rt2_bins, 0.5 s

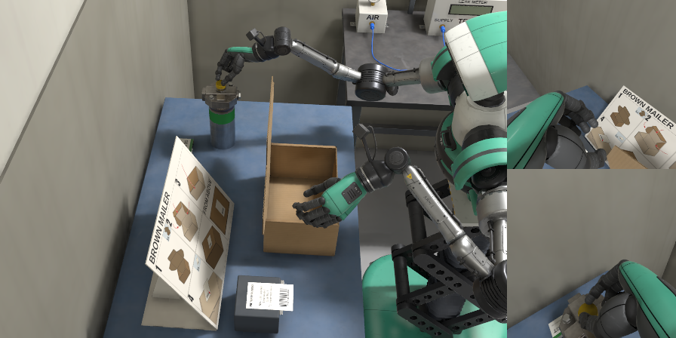R 737 -255 252, 51 44 -74, 65 -76 0, 5, tips 15 32 124, 16 59 125, 7 44 69, -10 40 61, -21 39 55. L 489 318 372, 70 -33 -63, -42 -91 0, 31, tips 15 -24 124, 21 -70 125, 4 -70 126, -12 -71 122, -27 -73 109. Base. Camera 536 1269 1433, 5 -70 -71, -100 -7 1

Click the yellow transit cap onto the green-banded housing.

0 128 128 124 128 128 128 254 128 128 128 128 128 128 128 128 124 128 129 125 128 129 126 128 128 128 128 128 128 173 128 128 128 128 128 128 128 128 128 128 128 128 128 128 128 128 128 128
